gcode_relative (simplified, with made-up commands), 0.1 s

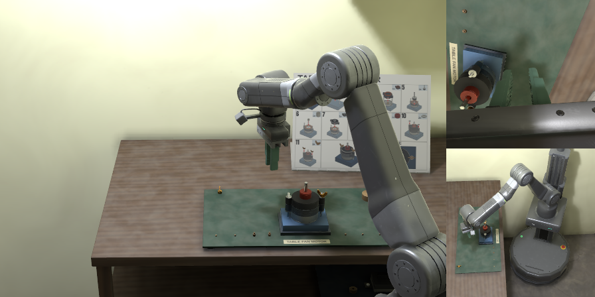R 508 -394 1011, -1 0 -100, 62 -78 -1, 22. Camera 20 1298 1965, 31 -83 -46, -94 -35 0

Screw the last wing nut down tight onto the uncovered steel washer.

G91 G1 X14.1 Y-2.7 Z-5.5 A0.0 B0.1 C6.9 S26.2
